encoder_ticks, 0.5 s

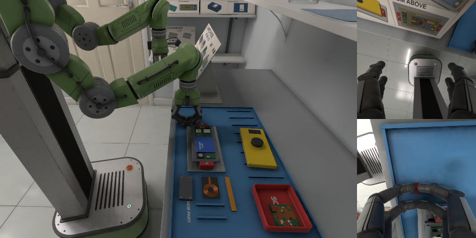R joints -15 -1 16 95 119 144 150, 438 -115 6, -1 -6 -100, 97 -22 0, 4, tips 19 -10 131, 18 10 131, -18 6 129, -18 -6 129. L joints -15 -43 79 81 111 158 -144, 372 122 125, 0 0 -100, 0 -100 0, 126, tips 18 74 147, 18 -74 147, -18 -74 147, -18 74 147. Torso joints 665. Base. Camera 288 -692 465, 16 79 -59, 98 -20 0
1875,2032,2230,3128,3405,3692,3750,4,19,-10,131,18,10,131,-18,6,129,-18,-6,129,1882,1554,2947,2968,3313,3846,407,126,18,74,147,18,-74,147,-18,-74,147,-18,74,147,665,0,0,2048

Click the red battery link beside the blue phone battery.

1877,2023,2254,3131,3374,3729,3718,0,19,-3,126,18,-1,125,-18,-1,124,-18,1,124,1882,1554,2946,2968,3313,3846,407,126,18,74,147,18,-74,147,-18,-74,147,-18,74,147,665,0,0,2048
